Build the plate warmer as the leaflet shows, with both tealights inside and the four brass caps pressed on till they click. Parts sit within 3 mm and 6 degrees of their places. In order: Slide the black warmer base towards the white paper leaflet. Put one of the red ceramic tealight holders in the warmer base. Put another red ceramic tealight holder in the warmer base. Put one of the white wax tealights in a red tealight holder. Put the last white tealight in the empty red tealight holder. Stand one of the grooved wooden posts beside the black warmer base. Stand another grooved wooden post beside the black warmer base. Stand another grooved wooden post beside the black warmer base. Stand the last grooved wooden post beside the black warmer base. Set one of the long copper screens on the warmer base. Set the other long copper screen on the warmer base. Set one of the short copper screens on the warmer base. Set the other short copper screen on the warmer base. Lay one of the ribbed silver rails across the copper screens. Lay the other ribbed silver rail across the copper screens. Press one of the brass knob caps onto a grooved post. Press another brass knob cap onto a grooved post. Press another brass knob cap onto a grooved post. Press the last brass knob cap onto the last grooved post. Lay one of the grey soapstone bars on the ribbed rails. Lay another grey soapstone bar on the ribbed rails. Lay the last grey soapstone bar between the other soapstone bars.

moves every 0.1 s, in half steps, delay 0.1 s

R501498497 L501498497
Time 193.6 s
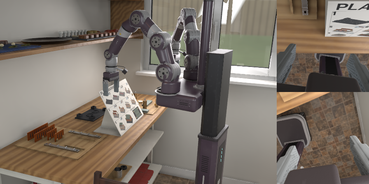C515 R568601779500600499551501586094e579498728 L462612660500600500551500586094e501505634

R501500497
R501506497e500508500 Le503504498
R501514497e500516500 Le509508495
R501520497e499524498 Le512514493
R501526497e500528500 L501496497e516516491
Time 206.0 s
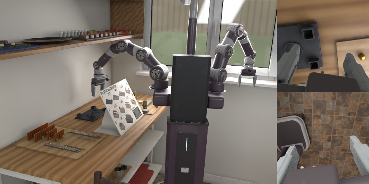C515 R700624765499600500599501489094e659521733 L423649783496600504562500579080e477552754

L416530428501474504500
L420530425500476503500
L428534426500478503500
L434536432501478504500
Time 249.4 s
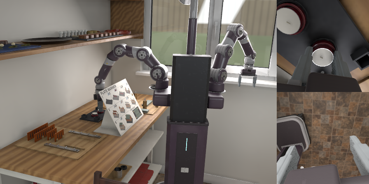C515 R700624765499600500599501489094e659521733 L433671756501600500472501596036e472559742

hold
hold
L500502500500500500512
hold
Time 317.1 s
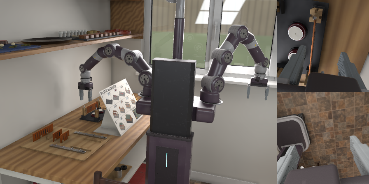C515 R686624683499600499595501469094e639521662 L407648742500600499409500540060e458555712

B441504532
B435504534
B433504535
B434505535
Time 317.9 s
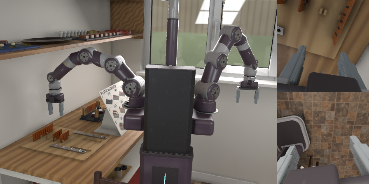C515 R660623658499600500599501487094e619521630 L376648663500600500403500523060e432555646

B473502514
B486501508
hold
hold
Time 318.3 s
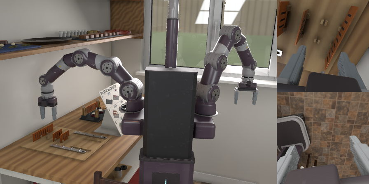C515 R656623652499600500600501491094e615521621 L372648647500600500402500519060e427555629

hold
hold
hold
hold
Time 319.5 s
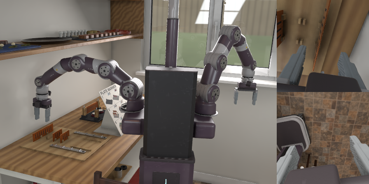C515 R656624653499600500600501491094e615521621 L360651650493600502406493534060e423563630

L491514501500504503500
hold
hold
hold
hold
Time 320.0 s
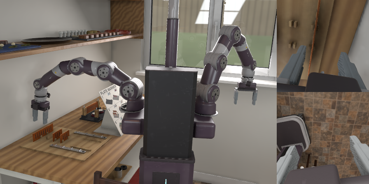C515 R656624653499600500600501491094e615521621 L358654651492600502407491537060e421567630

hold
L512510499499500496483
L522522499499500491466
L524532500497500490500
L523534501497500490500
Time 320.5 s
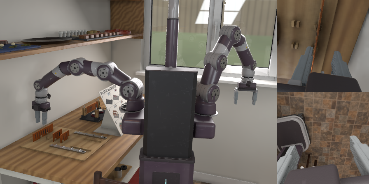C515 R656624653499600500600501491094e615521621 L360657651495600502407494537025e421568630

L514536499
L508538497
L503534498
L502526499
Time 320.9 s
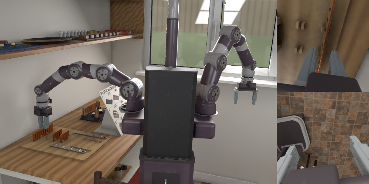C515 R656624653499600500600501491094e615521621 L363665651499600500407499537026e420573631

L502512499
L502502499
hold
hold
L502498499500500500474
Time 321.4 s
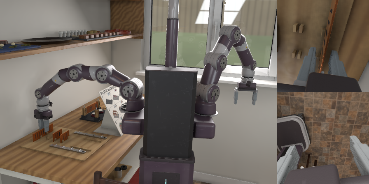C515 R656624653499600500600501491094e615521621 L363668651499600500407499537026e419576631

hold
hold
hold
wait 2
L502478499
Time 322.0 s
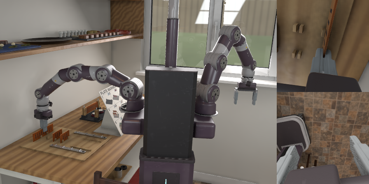C515 R656624653499600500600501491094e615521621 L363668651499600500407499537002e419576631

L503460500
L511448505
L523448511
L545446524
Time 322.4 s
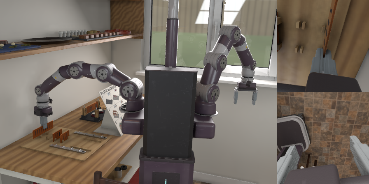C515 R656623653499600500600501491094e615521621 L363662651499600501407499537002e421571631

L567446535499502498500
L583446543
L590448549
L591450550
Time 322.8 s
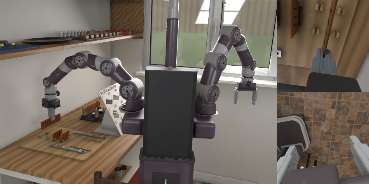C515 R656624653499600500600501491094e615521621 L375652658499600500407499537002e429557635

L591454548
L588456547
L584458545
L567466535
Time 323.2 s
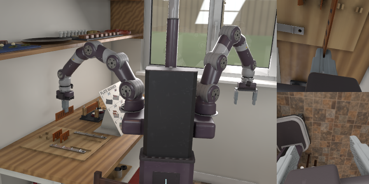C515 R656624653499600500600501491094e615521621 L392644667499600500407499537002e441544639

L548476525
L524488512
L508494504
hold
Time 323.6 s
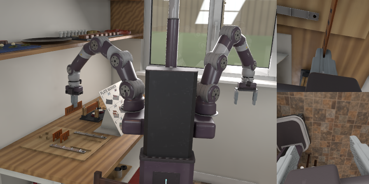C515 R657624653499600499600501491094e615521621 L404638674499600500407500537002e448539641

hold
hold
B506498500
B517496500
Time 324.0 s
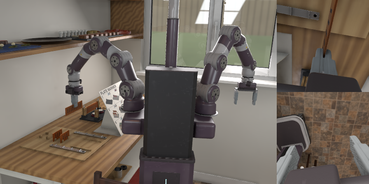C515 R656624653499600500600501491094e615521621 L405637675500600500407500537002e448539641

B530493500
B542490500
B551487500
B558485500
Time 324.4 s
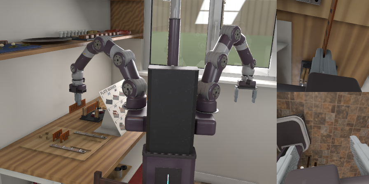C515 R661623666499600500600501491094e619521632 L409638688500600500407500537002e452539652

B562484500
B564483500
B563484499
B560485499
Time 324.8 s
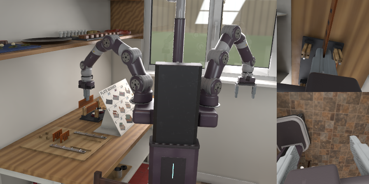C515 R670624692499600500600501491094e628521657 L418638713500600500407500537002e461539676

B553487500
B545488500
B534491500
B522494500
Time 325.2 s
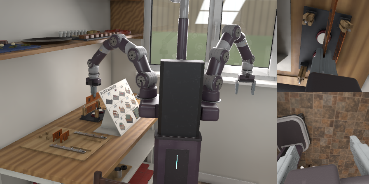C515 R678624713499600499600501491094e636521678 L426638735500600499407500538002e469539698

hold
hold
hold
hold
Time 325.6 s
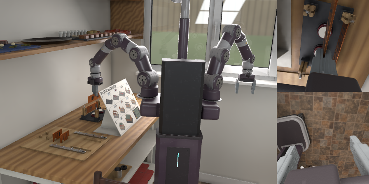C515 R679623715499600500600501490094e638521684 L427637737500600500407500538002e471539703

hold
hold
hold
hold
